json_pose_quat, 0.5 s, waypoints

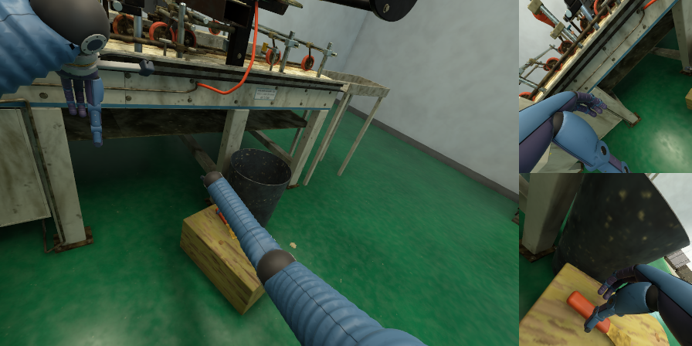R 938 -614 249, 0 0 -100, 0 -100 0, 47, tips 15 10 144, 23 72 142, 6 72 142, -11 73 138. L 818 -110 785, 0 0 -100, -100 0 0, 116, tips 15 27 139, 23 -111 142, 6 -111 142, -11 -112 137. Head -39 14. Camera 258 -61 1073, 58 -61 -54, -57 -78 26
{"right": {"position": [0.938, -0.614, 0.249], "rotation": [0.000, 1.000, -0.001, 0.001], "gripper": 0.047, "thumb": [0.015, 0.010, 0.144], "index": [0.023, 0.072, 0.142], "middle": [0.006, 0.072, 0.142], "ring": [-0.011, 0.073, 0.138]}, "left": {"position": [0.818, -0.110, 0.785], "rotation": [0.000, -0.707, 0.707, 0.001], "gripper": 0.116, "thumb": [0.015, 0.027, 0.139], "index": [0.023, -0.111, 0.142], "middle": [0.006, -0.111, 0.142], "ring": [-0.011, -0.112, 0.137]}, "head": [-0.679, 0.244]}

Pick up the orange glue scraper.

{"right": {"position": [0.938, -0.614, 0.215], "gripper": 0.031, "thumb": [0.015, 0.015, 0.144], "index": [0.023, 0.062, 0.142], "middle": [0.006, 0.062, 0.142], "ring": [-0.011, 0.063, 0.138]}}
